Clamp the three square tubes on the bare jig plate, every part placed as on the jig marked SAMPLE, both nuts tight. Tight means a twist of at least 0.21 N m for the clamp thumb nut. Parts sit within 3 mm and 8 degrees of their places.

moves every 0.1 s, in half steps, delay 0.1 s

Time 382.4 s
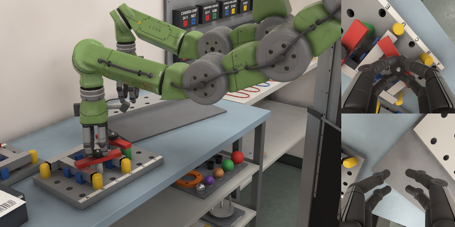C522 R463620589500600500511500599028t518478647i518522646m482522646r482478647e532571556 L449630509500600500515500401000t520506644i518493645m482494645r482507645e520571478

hold
hold
L506492498502450499500
L506492498502402499500
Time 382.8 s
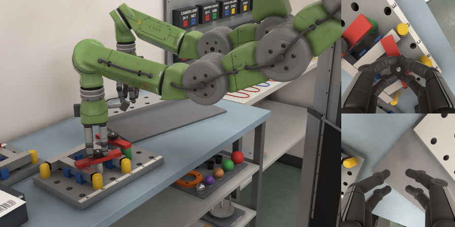C522 R463620589500600500511500599028t518478647i518522646m482522646r482478647e532571556 L449630509500600500530500405000t520506644i518493645m482494645r482507645e520571478

L506490498500384500500
L506490498500384500500
L506490498500382500500
L506490498502390499500
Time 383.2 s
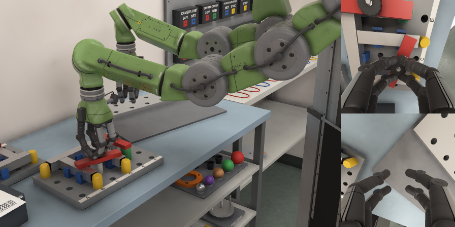C522 R463620589500600500511500599028t518478647i518522646m482522646r482478647e532571556 L449630509500600500592500461000t520506644i518493645m482494645r482507645e520572478

L506490498502432499500
L506490500500474500500
hold
hold
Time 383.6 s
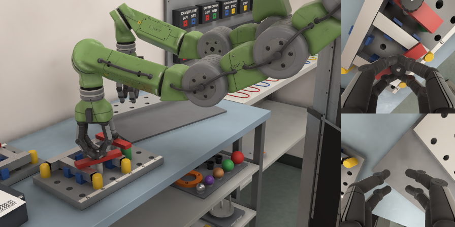C522 R463620589500600500511500599028t518478647i518522646m482522646r482478647e532571556 L449630509500600499600500491000t520506644i518493645m482494645r482507645e520572478

Lt499493497i500515493
Lt499498498i500509495m500508495r500491495
Lt499507501i500497499m500496499r500503499
Lt499514502i500488501m500487501r500512501
Lt499514502i500487501m500486501r500514501
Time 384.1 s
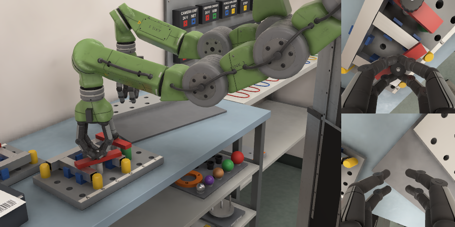C522 R463620589500600500511500599028t518478647i518522646m482522646r482478647e532571556 L449630509500600499600500491001t521508644i518491645m482492645r482508645e520572478

Lt498512502i500488501m500487501r500513501
Lt499504501i500495501m500494501r500508501
Lt499500500i500499500m500499500r500502500
L501498498r500499500
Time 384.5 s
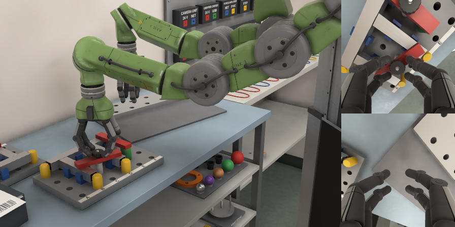C522 R463620589500600500511500599028t518478647i518522646m482522646r482478647e532571556 L450628510500600500600500491027t519522647i518478647m482478647r482522647e520571478

L503480497r500498500
R503496495 L507458494i500501500m500501500r500498500
R502490485500496500500 L516446481500510500500
R500486469500492500500 L527448464500520500500
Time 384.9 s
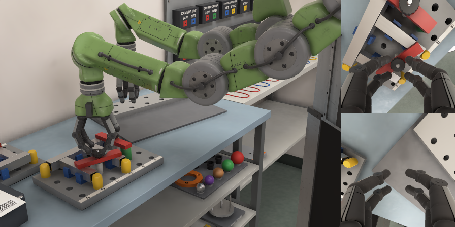C522 R463620588500600500510500599028t518478647i518522646m482522646r482478647e532571556 L450623509500600500599500490025t518520646i518479646m482480646r482521646e521571477

R495488450500488500500 L543458443500532500500
R493492436500484500500 L557472427499540498500
R489494422500480500500 L564484414499546498500
R489498414498478501500 L569490409499552498500
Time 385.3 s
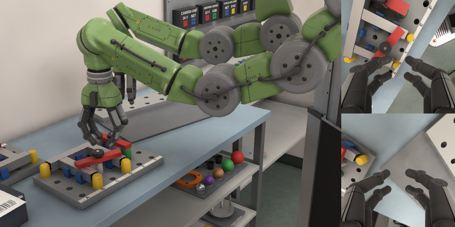C522 R461618577500600501500499600028t518478647i518522646m482522646r482478647e533571552 L459615496499600501594501466024t518520646i518480646m482480646r482520646e530578469

R487500408498478501500 L570494406497554497500
R487498406500478500500 L572498406497554497500
R487498406500476500500 L572500406497554497500
R487498406498476501500 L569502404498552499500
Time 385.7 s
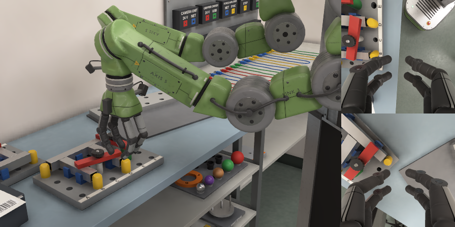C522 R457618557501600501483499599028t518478647i518522646m482522646r482478647e532571547 L473614476499600501574501432024t518520646i518480646m482480646r482520646e546579458

R486498404498476501500 L567502409499550498500
R486498404499476502500 L562502415499548496500
R487498406499476502500 L555502427497542497500
R487500406498476501500 L547504437498536499500
